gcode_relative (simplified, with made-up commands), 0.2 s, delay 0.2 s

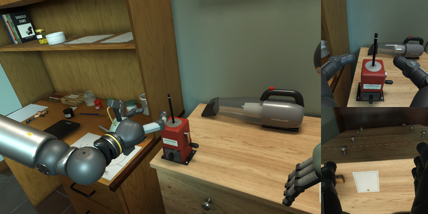R 618 -255 112, 0 0 -100, 0 100 0, 126, tips 0 -75 145, 23 74 147, 0 74 147, -23 74 147. L 658 169 226, 100 -4 -1, -4 -100 2, 60, tips 0 40 137, 23 -101 131, 0 -38 138, -23 -101 131. Camera 232 -174 518, 72 52 -46, 51 -84 -16

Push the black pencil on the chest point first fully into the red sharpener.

M2
